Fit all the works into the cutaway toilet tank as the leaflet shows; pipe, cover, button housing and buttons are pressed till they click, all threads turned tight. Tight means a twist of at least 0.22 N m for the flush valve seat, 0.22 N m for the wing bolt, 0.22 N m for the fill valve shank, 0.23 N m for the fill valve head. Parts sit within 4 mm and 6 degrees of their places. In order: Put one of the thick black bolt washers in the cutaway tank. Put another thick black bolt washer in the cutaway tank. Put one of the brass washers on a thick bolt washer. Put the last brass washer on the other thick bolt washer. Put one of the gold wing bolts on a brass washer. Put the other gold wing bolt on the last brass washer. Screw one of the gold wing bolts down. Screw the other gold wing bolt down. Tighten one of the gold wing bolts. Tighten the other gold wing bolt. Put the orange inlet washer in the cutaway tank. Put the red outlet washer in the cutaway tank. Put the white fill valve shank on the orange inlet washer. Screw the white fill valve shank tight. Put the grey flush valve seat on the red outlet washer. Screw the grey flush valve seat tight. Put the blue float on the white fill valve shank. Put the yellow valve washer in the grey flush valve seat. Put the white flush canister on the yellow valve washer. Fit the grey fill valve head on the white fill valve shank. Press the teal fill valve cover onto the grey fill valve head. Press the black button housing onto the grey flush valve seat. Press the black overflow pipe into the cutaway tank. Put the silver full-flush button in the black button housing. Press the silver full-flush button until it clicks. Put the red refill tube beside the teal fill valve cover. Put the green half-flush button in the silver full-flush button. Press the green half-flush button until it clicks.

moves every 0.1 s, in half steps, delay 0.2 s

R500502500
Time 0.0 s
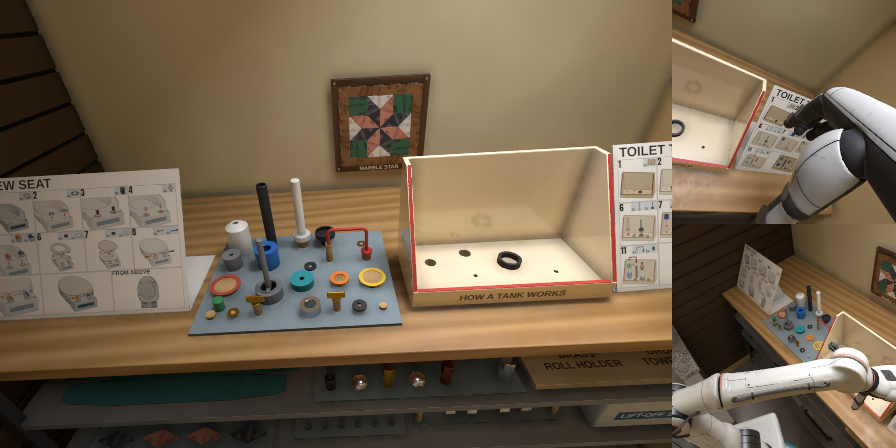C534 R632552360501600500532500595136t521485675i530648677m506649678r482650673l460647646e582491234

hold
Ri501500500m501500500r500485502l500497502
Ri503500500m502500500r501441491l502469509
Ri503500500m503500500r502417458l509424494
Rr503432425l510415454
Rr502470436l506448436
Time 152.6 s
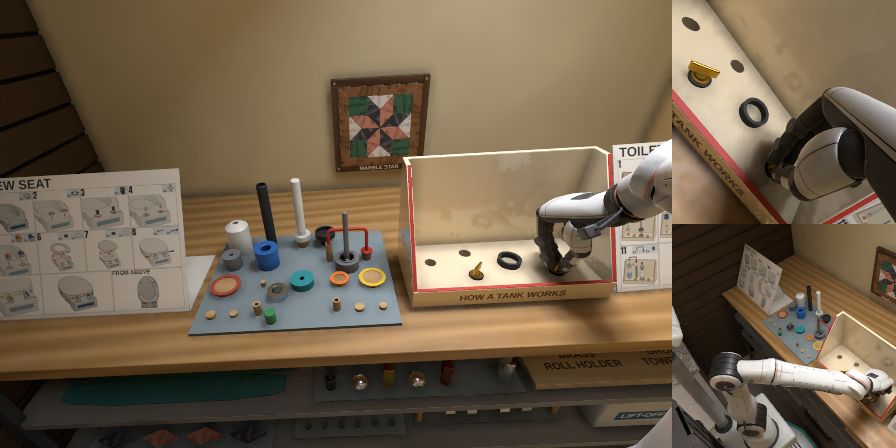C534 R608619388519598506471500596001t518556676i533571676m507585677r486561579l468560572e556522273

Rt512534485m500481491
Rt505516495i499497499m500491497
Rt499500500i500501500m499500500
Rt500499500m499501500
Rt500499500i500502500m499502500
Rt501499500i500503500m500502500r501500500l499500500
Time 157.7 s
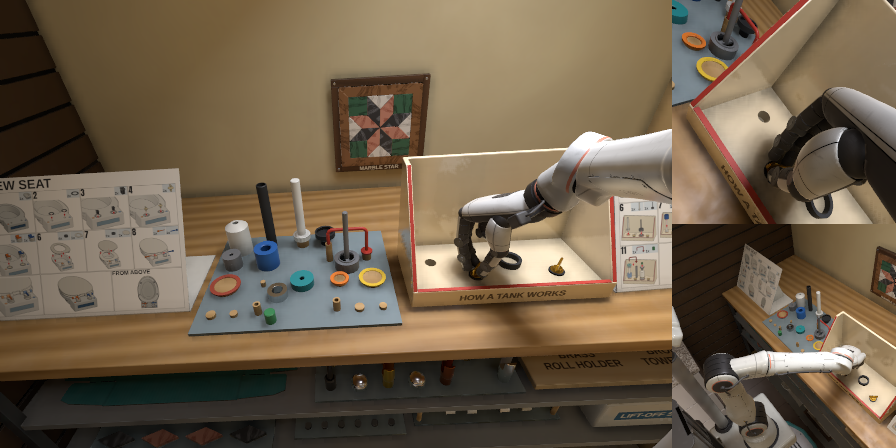C534 R566618387501600500453501588007t522551677i534576678m509582678r486557593l469556584e554522268

Rt504536486i496488494m499482492r500500496l501501496
Rt505539483i497486493m498481490r500500496
Rm498481490r500500496l501501496
Ri497485493r500500496
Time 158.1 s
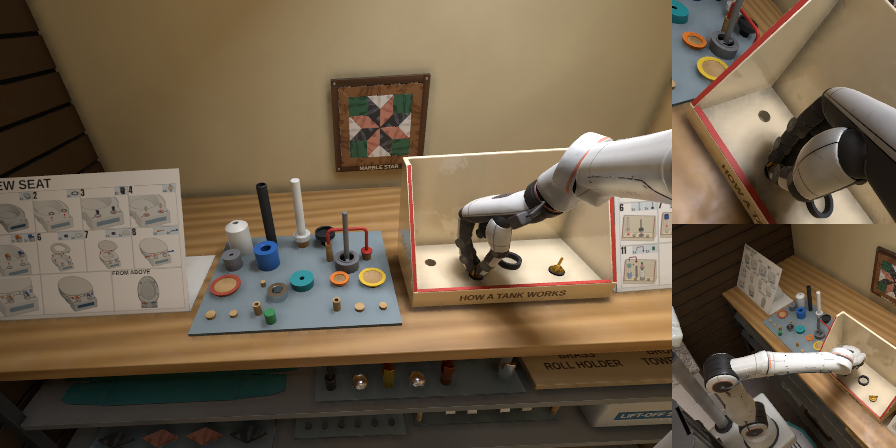C534 R566618387501600500453501588000t521555676i532573677m510579678r486557590l470556581e554522268

Rr500501496l501501497
Rr500501496l500501497
R500500500500502500500
R500500502502512500500r499501496l500501497
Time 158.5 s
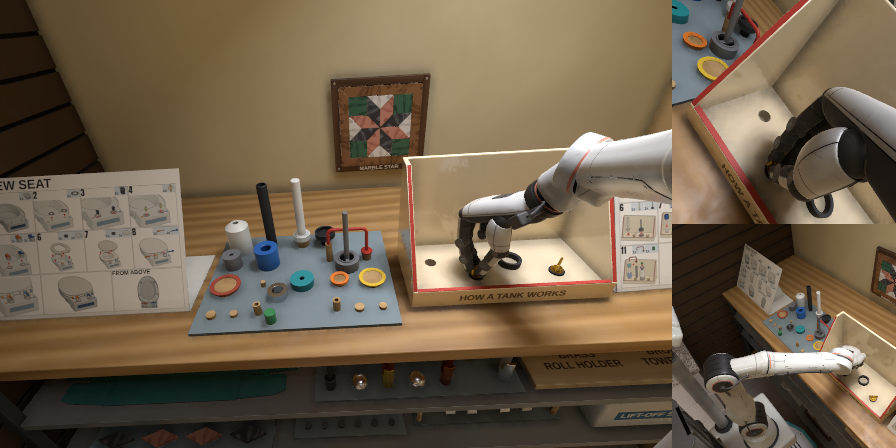C534 R566618387501600499452501588000t521555676i533573676m508579678r486558585l470557577e554522268

R500500502502522500500
R500500500500526500500r499501497l500501497
R500500502500528500500
R500500502500528500500r500502499
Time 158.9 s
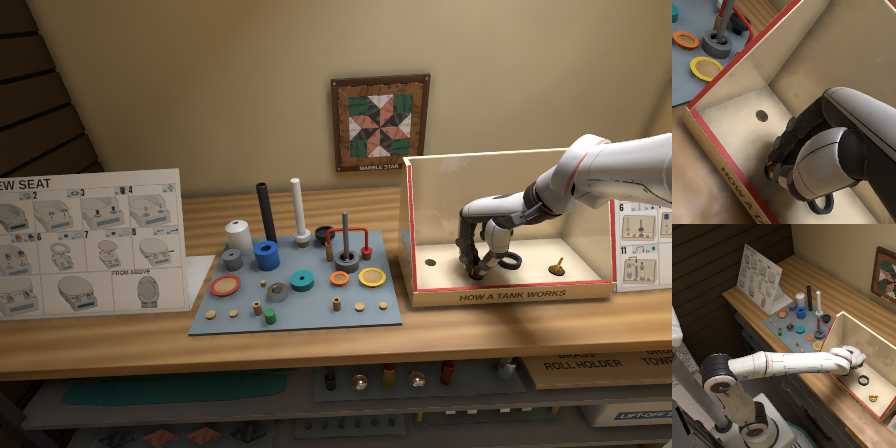C534 R566618387500600500462500592000t521555676i533573676m508579678r486559581l469559574e553522265

R500500500502528500500
R500500500502528498500
R500500500500528498500
R500500500500528500500
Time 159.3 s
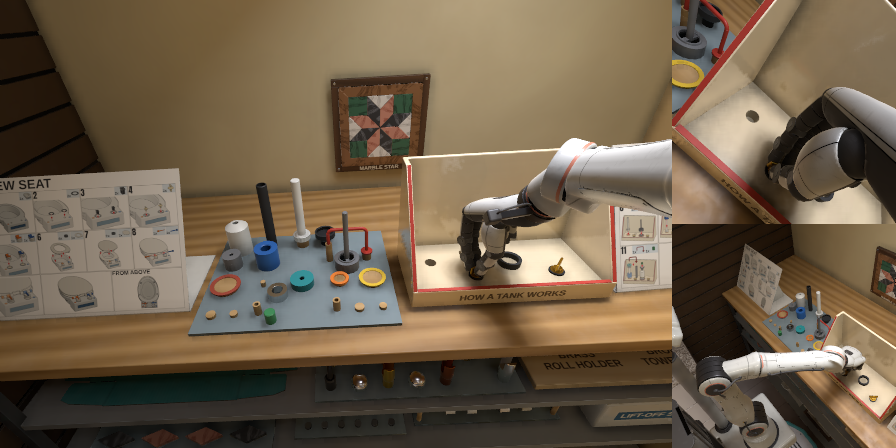C534 R566618387500600500481500598000t521555676i533573676m508579678r486560580l469559572e552523260

R500500500500528500500
R500500500500526498500
R500500500500526498500
R500500500500528500500
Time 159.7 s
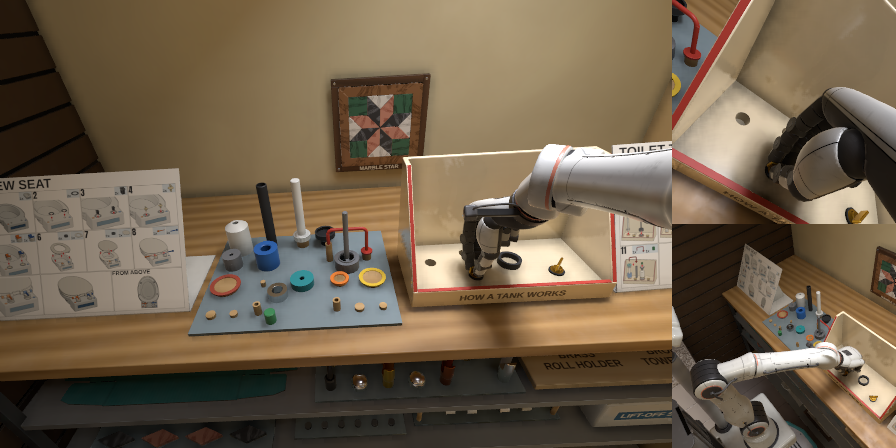C534 R566618387500600500501500600000t520555676i533572676m508580678r486560580l469559572e552523257

R500500500500528500500
R500502500500528498500
R502502500500530500500
R502502500500528500500
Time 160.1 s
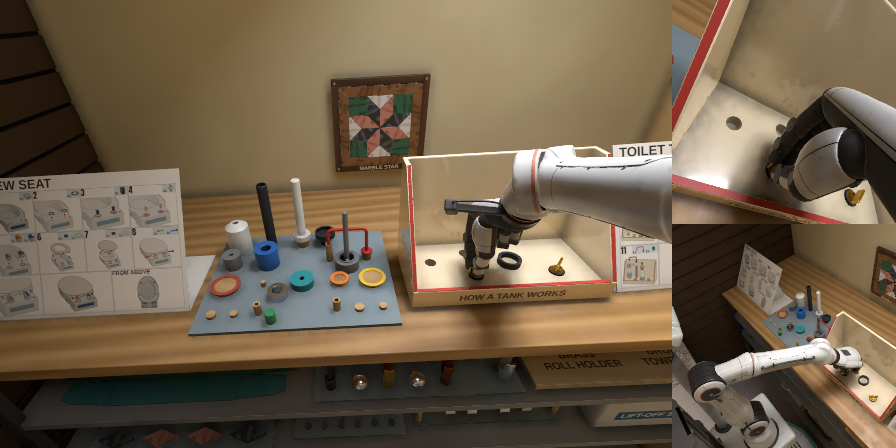C534 R566618387500600500520500598000t519555676i533571676m508581678r486560580l469559572e553524256

R502502500498528500500i497488494m499478489r500501499
R502502500498522500500
R502502498498514500500
R502502498500512500500t509537484i497489495m498477488
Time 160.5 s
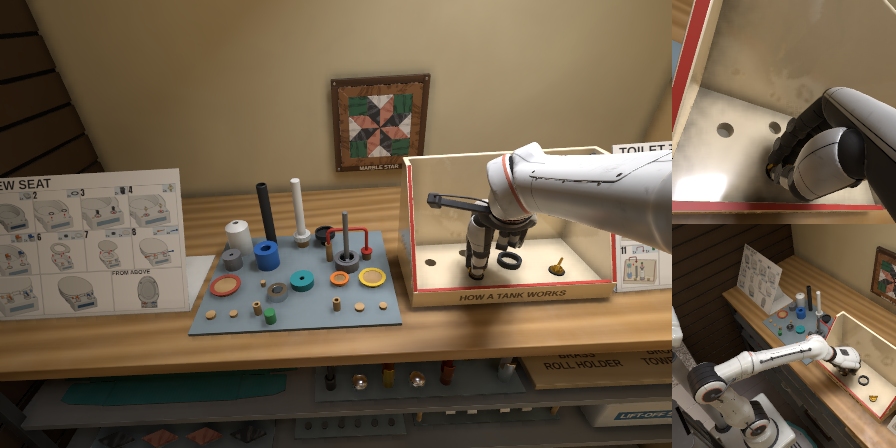C534 R566618387500600500538500592000t519555676i533571675m509582678r486561580l469559572e554523256

R500502500500512500500
R500502500500500500500
hold
hold
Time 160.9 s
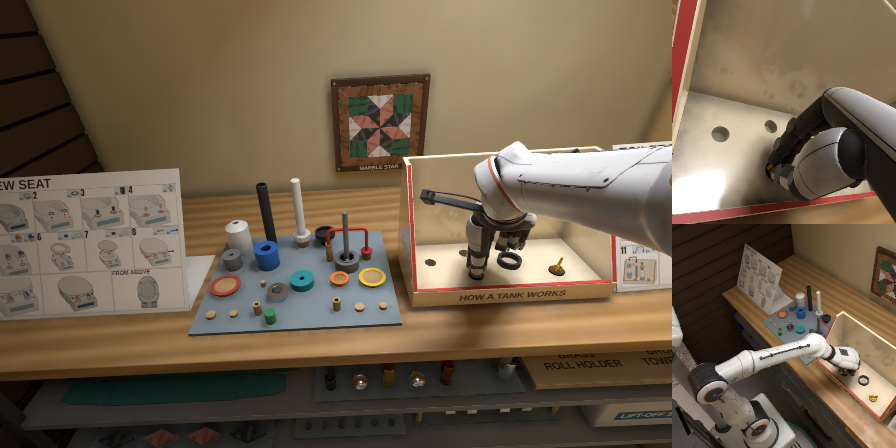C534 R566618387501600501544499590000t518555676i532570675m513582678r486561579l469559572e554523256

Rt510537484m494476488
hold
hold
R502502500500508500500t511537484
R502500500500518502500
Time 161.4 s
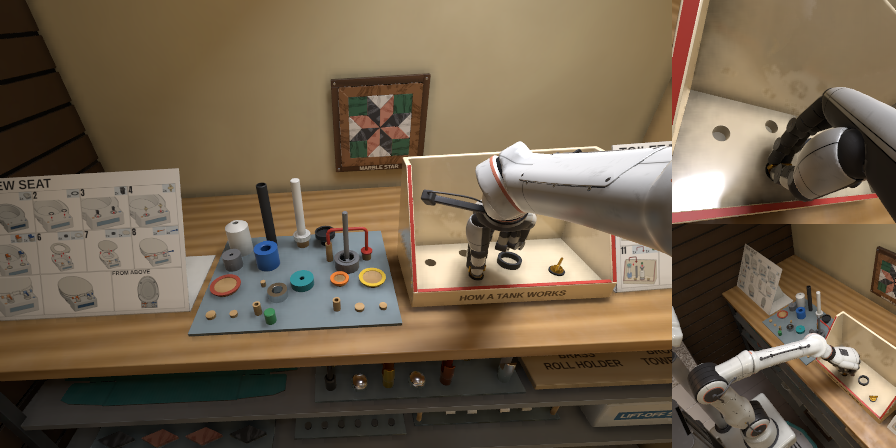C534 R566618387501600501542499591000t519555676i532571676m514581678r486561579l469559572e554523256

R502500500500516502500t512537483m493476487
R502500500500508500500
Rt513537483i498490495m492474486
hold
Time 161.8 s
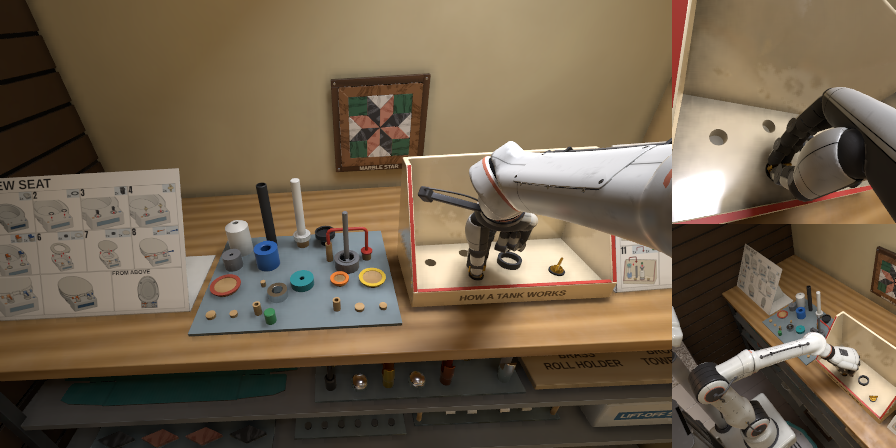C534 R566618387500600501549499587000t519555676i532570675m515582678r486561579l469559572e554523257

Rt512532486i498492496m492475486
Rt505514496i499497499m496490496
Rt500499500i499501500m500501500
Ri500501500
Rt500499500i500502500m500501500
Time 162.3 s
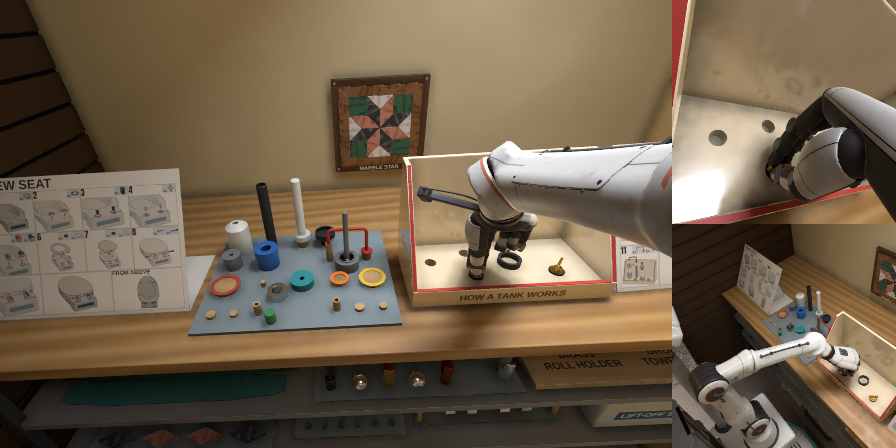C534 R566618387500600501550499587002t518553676i533571676m514583679r486561579l469559572e554523257

Rt501499499i500502500m500501499
Rt501497499i500505500m500504499r500500501l500500501
Rt502490500i501513502m499508499r500499502l500499502
Rt503490500i501514502m497507499r500497509l501497507
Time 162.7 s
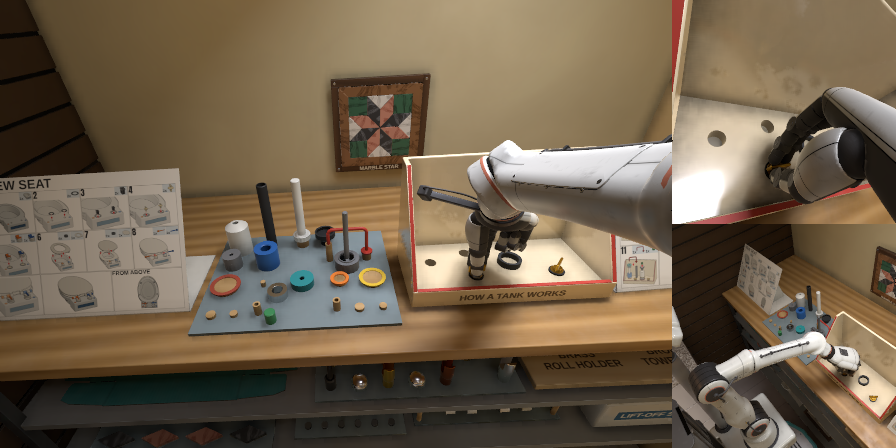C534 R567618387500600501550499586007t518551676i532574675m515585678r486561580l469559572e555523257

Rt502494501i501511502m496503500r500498506l502496507
Ri500506501m496499500r500496506l501498507
Rt500501500r500498505l500500505
Rl500501504
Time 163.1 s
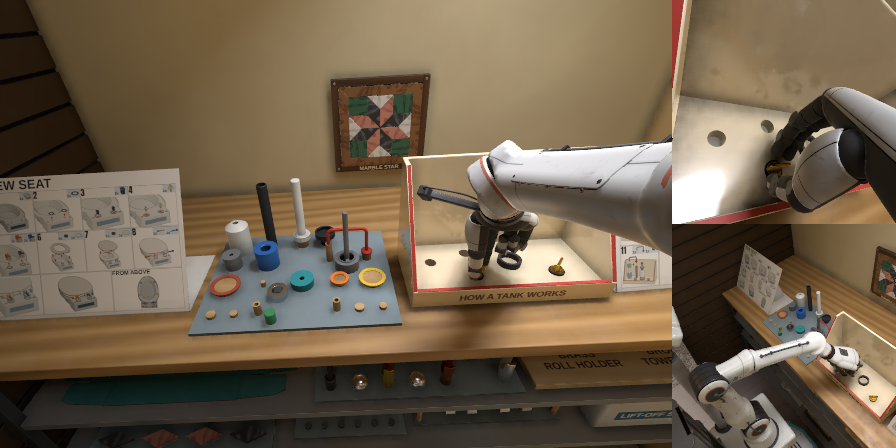C534 R567618387500600501550499586027t521542677i534589678m511591678r486558587l470555580e555523257

R500488498t500501500m499500500r500500503l501500503
R498468498r500501502
R490458497500506500500r500501502
R475458494500516500500t500498500i500502500m500502500
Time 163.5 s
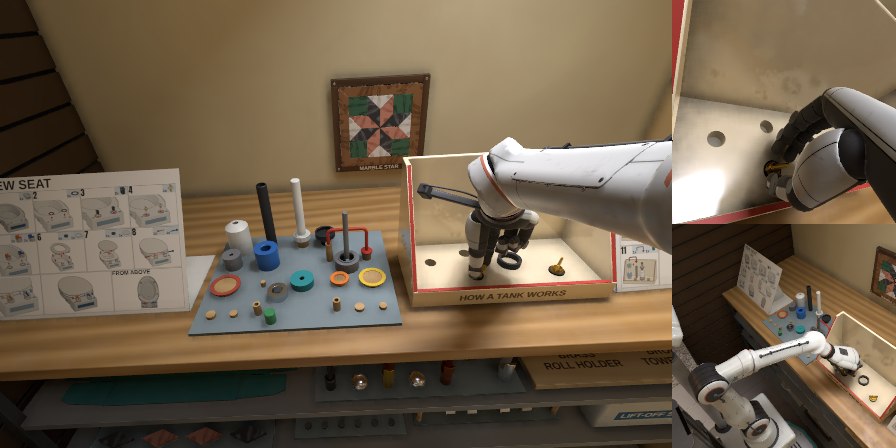C534 R566614387500600501550499586026t521543676i533590678m509590678r486556592l470555584e555524256

R459460489500526500500t500492500i500508500m500507500
R449462484500532500500t500488500i500512500m500511500
R444466483500536500500
R445468485498536500500
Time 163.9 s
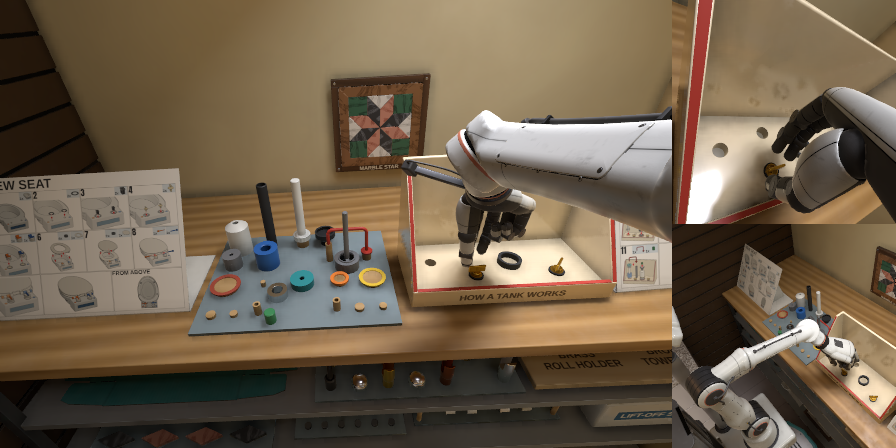C534 R558605385500600502565498576040t521536677i533597678m509597678r486557593l470555585e557524254

R447472486498536500500
R449476486498536500500
R449482488498536500500
R449482488498536502500
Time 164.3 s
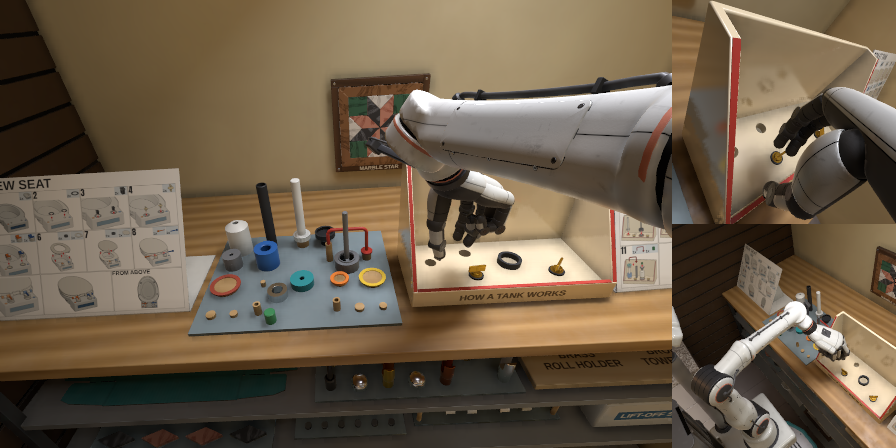C534 R547598382501600503583497556049t521531677i533602678m509602678r486557594l470555585e558523261

R451486488498536502500
R451490490498538500500
R449496492498538500500
R447500492500536500500
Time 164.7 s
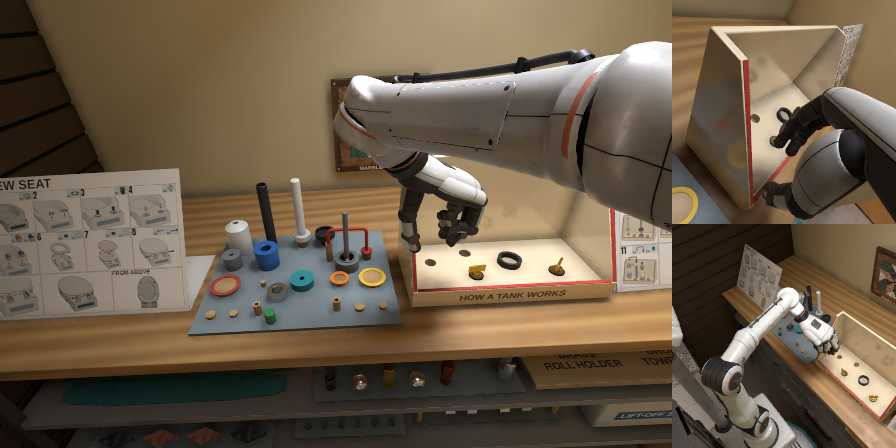C534 R536594379502600504595497531049t521531677i533602678m509602678r486557594l470555585e554522271

R449504494500536500500
R450508498498536502500
R450512502498536502500
R450514506500536502500
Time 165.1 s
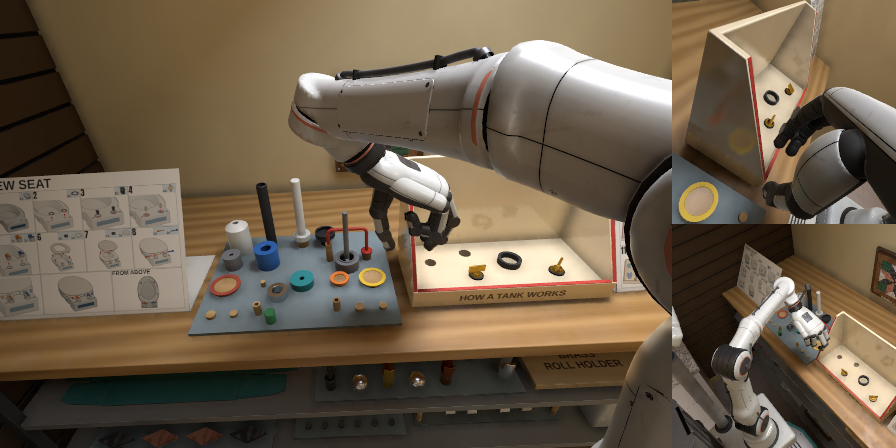C534 R525594378503600505600497504049t521531677i533602678m509602678r486557594l470555585e547523283

R451518510500538500500
R453522512500538500500
R455528516500536502500
R457532518500536502500
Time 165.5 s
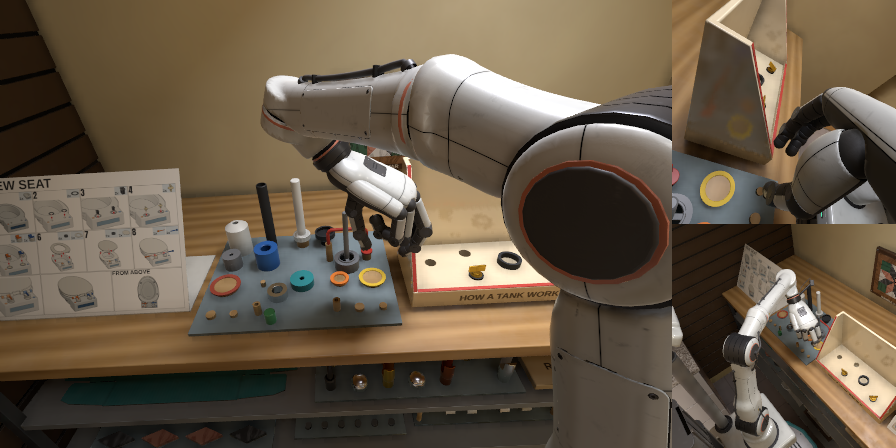C534 R515597380504600505597497476049t521531677i533602678m509602678r486557594l470555585e537528295

R462534521500536502500
R462538521500536502500
R462542523502536502500
R462546525502536502500
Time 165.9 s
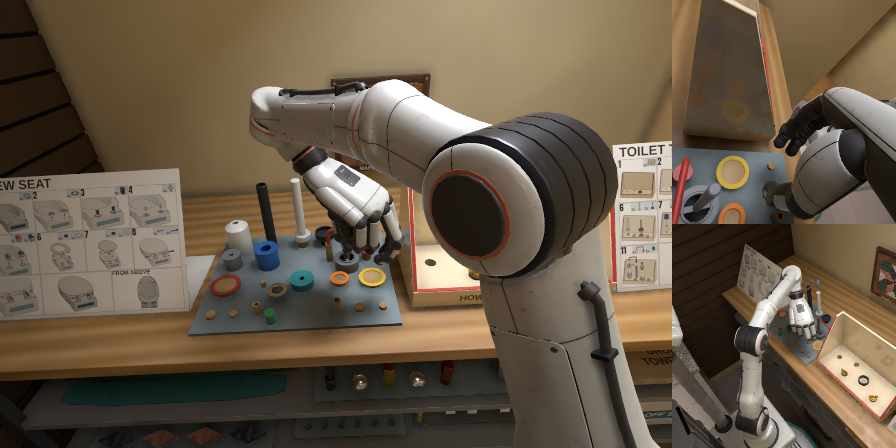C534 R506603384505600504587498450049t521531677i533602678m509602678r486557594l470555585e529535308

R462550525502536502500
R464554527500536502500
R470552523500530502500
R477548518502522502500
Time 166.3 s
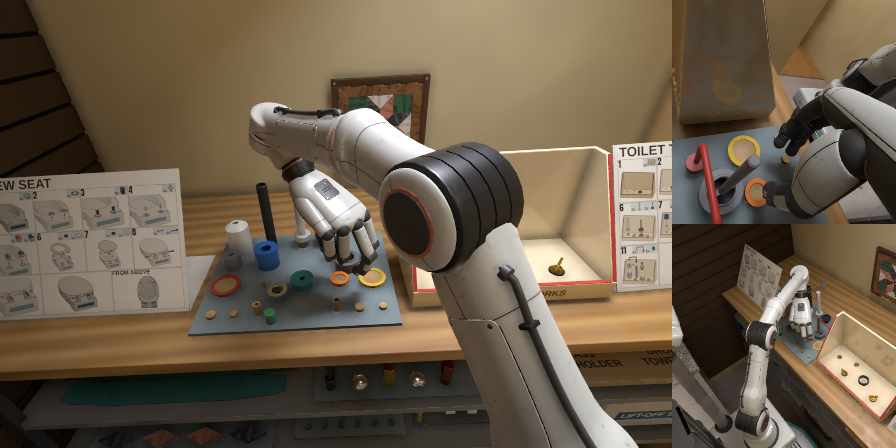C534 R497614389506600503570498429049t521531677i533602678m509602678r486557594l470555585e522545321

R487528509502512502500
R496510504
hold
R502500500500500502500
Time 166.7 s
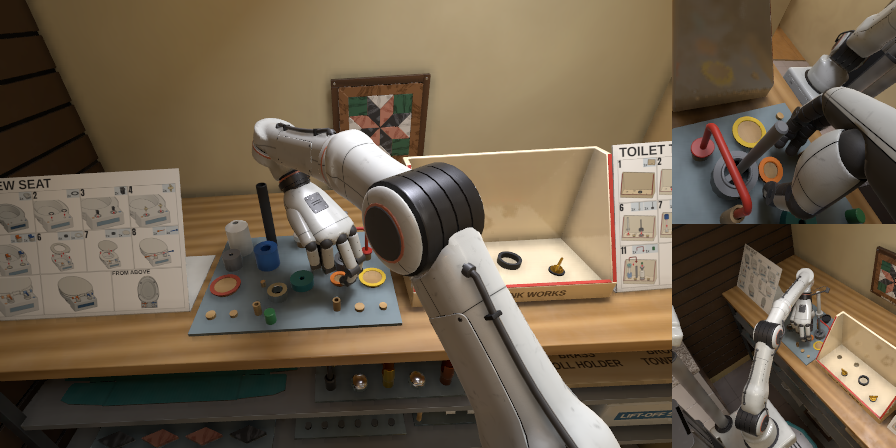C534 R494621392506600503562499421049t521531677i533602678m509602678r486557594l470555585e520550326

hold
hold
R502518498502500500500
R504532498504500502500
